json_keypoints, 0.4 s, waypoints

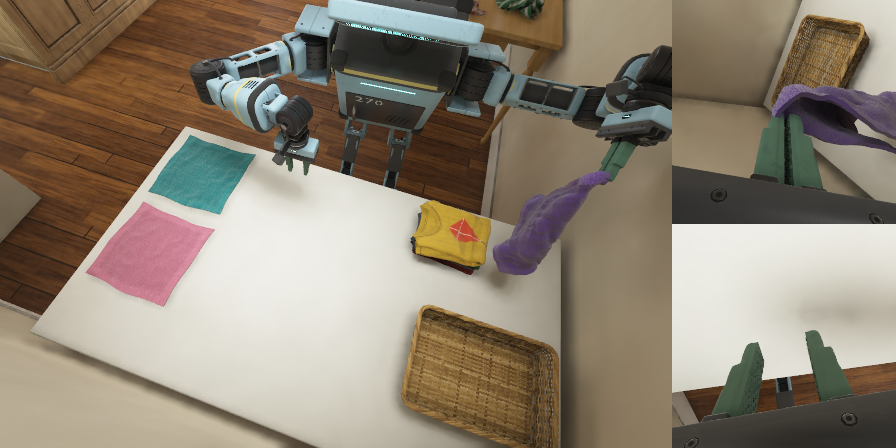R 427 -206 186, 0 -1 -100, -3 -100 1, 37. L 495 451 484, 79 -20 -58, -61 -9 -79, 3. Base. Camera 988 -1 969, -46 -6 -88, -23 97 5
{"right": {"points": [426.4, -205.3, 306.2, 427.6, -177.9, 186.0, 426.0, -234.8, 186.4]}, "left": {"points": [400.7, 475.7, 553.5, 488.3, 450.1, 474.8, 502.1, 452.2, 492.6]}, "base": [0.0, 0.0, 0.000]}

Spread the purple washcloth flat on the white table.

{"right": {"points": [426.2, -205.3, 306.4, 427.4, -177.9, 186.2, 425.8, -234.7, 186.7]}, "left": {"points": [408.0, 433.3, 561.9, 495.9, 407.6, 483.5, 509.5, 409.7, 501.2]}, "base": [0.0, -0.1, 0.000]}
